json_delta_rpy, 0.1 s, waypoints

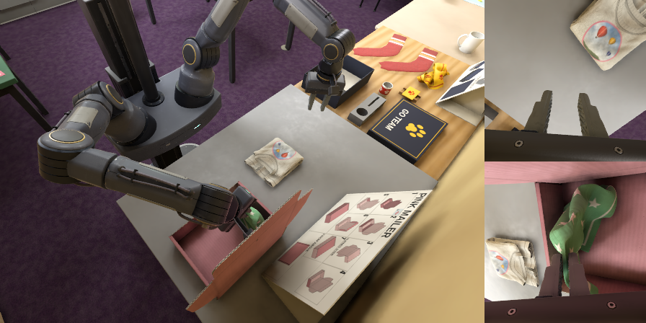R 602 -79 150, 0 44 -90, 0 -90 -44, 8. L 508 344 212, 0 0 -100, -77 -64 0, 31. Base. Camera 792 -285 832, -39 39 -83, 68 73 2

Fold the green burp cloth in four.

{"right": {"position": {"x": -0.3, "y": -20.0, "z": -6.6}, "rotation": {"roll": 0.7, "pitch": 0.1, "yaw": 0.0}, "grip": 0.04}, "left": {"position": {"x": 0.0, "y": 0.3, "z": -0.1}, "rotation": {"roll": 0.0, "pitch": 0.0, "yaw": -0.2}}, "base": {"forward": -0.6, "left": -0.5, "turn_left": 0.0}}
